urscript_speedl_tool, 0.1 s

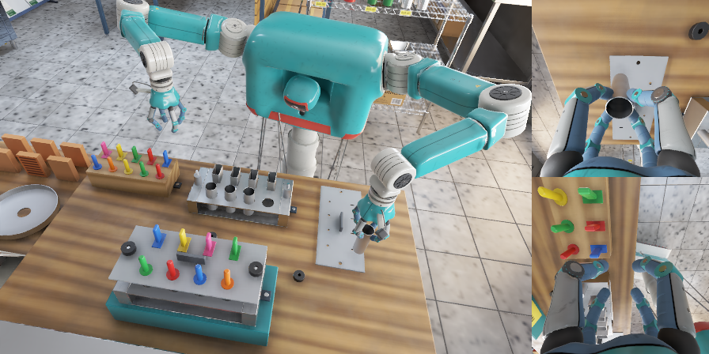R -262 626 844, 0 100 0, 81 0 58, 46, tips 0 -30 123, 30 0 123, 0 30 123, -30 0 123. L 288 684 509, 1 100 0, -80 0 -59, 26, tips 0 20 121, 21 0 122, 0 -19 121, -18 0 121. Camera 810, 4 70 71, 100 -5 0

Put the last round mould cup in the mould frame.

speedl(in_tool([0.000, 0.000, 0.000, 0.00, 0.00, 0.00]), a=5) # right
rq_move(161) # right
set_thumb([0.000, 0.000, 0.000]) # right
set_index([0.000, 0.000, 0.000]) # right
set_middle([0.000, 0.000, 0.000]) # right
set_ring([0.000, 0.000, 0.000]) # right
speedl(in_tool([-0.233, 0.103, -0.058, 0.00, 0.00, 0.00]), a=5) # left
rq_move(232) # left
set_thumb([0.000, 0.000, 0.000]) # left
set_index([0.000, 0.000, 0.000]) # left
set_middle([0.000, 0.000, 0.000]) # left
set_ring([0.000, 0.000, 0.000]) # left
